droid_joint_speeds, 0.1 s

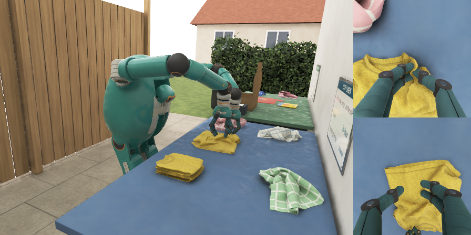R joints 107 34 -100 83 105 -67 -114, 490 -30 903, 0 0 -100, -100 0 0, 33, tips 0 -26 145, 12 25 146, -12 25 146. L joints 90 54 -92 91 -89 69 47, 499 191 848, 1 2 -100, 99 -15 1, 0, tips 0 10 146, 12 -3 148, -12 -4 146. Torso joints 478. Base. Camera 794 -1176 1290, -42 87 -26, 89 45 4

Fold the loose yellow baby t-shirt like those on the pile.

[-0.19, -0.05, -0.02, -0.26, -0.06, 0.05, -0.22, 0.74, 0.000, 0.000, 0.000, 0.000, 0.000, 0.000, 0.000, 0.000, 0.000, 0.00, 0.00, 0.00, 0.00, 0.00, 0.00, 0.00, 1.00, 0.000, 0.000, 0.000, 0.000, 0.000, 0.000, 0.000, 0.000, 0.000, 0.000, 0.000, 0.000, 0.00]
